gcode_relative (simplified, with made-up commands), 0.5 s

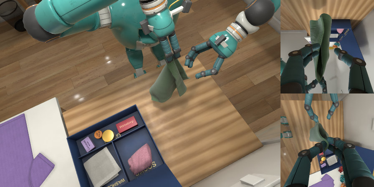R 458 -70 424, 33 17 -93, 94 0 34, 0, tips 0 -9 147, 12 6 147, -12 7 148. L 479 21 316, 13 -78 -61, 99 11 8, 38, tips 0 27 146, 12 -26 146, -12 -30 147. Base. Camera 719 -216 852, -39 5 -92, 34 94 -9

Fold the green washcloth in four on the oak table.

T2 G91 G1 X-0.3 Y-1.7 Z-0.3 A0.0 B0.0 C0.0 S36.4
T2 M100 (middle) 0.0 1.2 0.5
